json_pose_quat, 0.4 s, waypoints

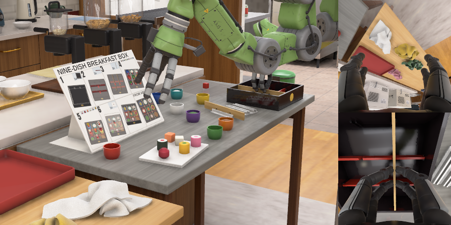R 462 -476 59, 0 0 -100, 4 100 0, 0, tips 19 -7 145, 18 7 146, -18 7 145, -18 -8 146. L 254 632 322, 27 26 -93, -69 72 0, 126, tips 18 74 147, 18 -74 147, -18 -74 147, -18 74 147. Base. Camera -495 1686 642, 53 -80 -28, -84 -55 0
{"right": {"position": [0.462, -0.476, 0.059], "rotation": [0.002, -0.020, -1.000, -0.001], "gripper": 0.000, "thumb": [0.019, -0.007, 0.145], "index": [0.018, 0.007, 0.146], "middle": [-0.018, 0.007, 0.145], "ring": [-0.018, -0.008, 0.146]}, "left": {"position": [0.254, 0.632, 0.322], "rotation": [0.178, -0.368, 0.910, 0.071], "gripper": 0.126, "thumb": [0.018, 0.074, 0.147], "index": [0.018, -0.074, 0.147], "middle": [-0.018, -0.074, 0.147], "ring": [-0.018, 0.074, 0.147]}, "base": [0.000, 0.000, 0.000]}

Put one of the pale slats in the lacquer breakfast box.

{"right": {"position": [0.462, -0.478, 0.055], "thumb": [0.019, 0.016, 0.131], "index": [0.018, -0.026, 0.124], "middle": [-0.018, -0.026, 0.124], "ring": [-0.018, 0.026, 0.123]}, "left": {"position": [0.254, 0.633, 0.322], "rotation": [0.177, -0.368, 0.910, 0.071]}}
